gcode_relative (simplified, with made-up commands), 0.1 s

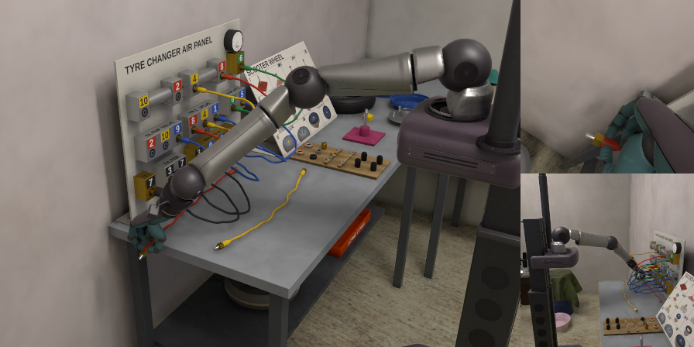R 672 388 787, -1 8 -100, 100 7 -1, 1, tips 18 35 106, 18 57 108, 7 45 62, -10 42 57, -22 41 51. Base. Camera -173 1310 1616, 44 -78 -45, -87 -50 1

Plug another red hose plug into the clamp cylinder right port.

G91 G1 X-19.1 Y-2.2 Z9.6 A0.8 B0.3 C-2.9 S0.4
